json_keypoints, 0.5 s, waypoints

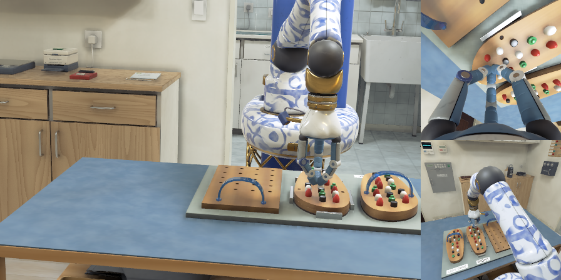R 616 75 876, 1 0 -100, -48 88 0, 0, tips 0 -7 147, 7 4 148, -6 5 147. Base. Camera 1938 19 1269, -96 -13 -24, -14 99 3
{"arm": {"points": [615.1, 75.2, 995.9, 620.9, 66.6, 875.9, 611.3, 84.2, 875.9], "thumb": [0.0, -6.6, 147.3], "index": [6.7, 4.1, 147.6], "middle": [-6.3, 4.8, 147.2]}, "base": [0.0, 0.0, 0.000]}

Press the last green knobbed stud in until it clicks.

{"arm": {"points": [615.1, 88.8, 961.6, 620.8, 80.1, 841.7, 611.3, 97.7, 841.6], "thumb": [0.0, -1.1, 144.0], "index": [-0.1, 0.7, 143.7], "middle": [1.0, -1.2, 143.0]}}
